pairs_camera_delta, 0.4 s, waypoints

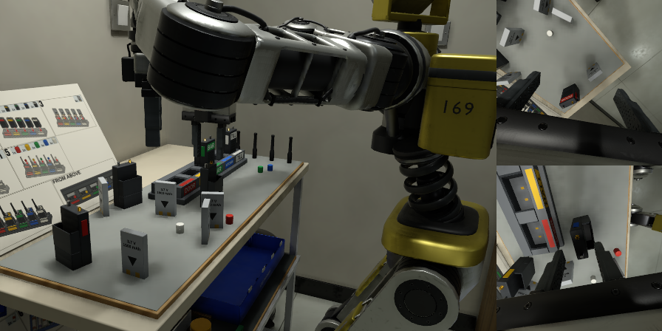R -90 -29 948, -4 96 28, 95 12 -27, 44. L -151 -57 672, -4 96 28, 18 28 -94, 110. Base. Camera 1180, 4 -96 -28

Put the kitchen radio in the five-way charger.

R: position x=-2 y=+41 z=+12 rotation rx=+0.0 ry=+0.0 rz=-0.1 | L: position x=+0 y=+0 z=+0 | base forward=+0 left=+0 turn_left=+0.0
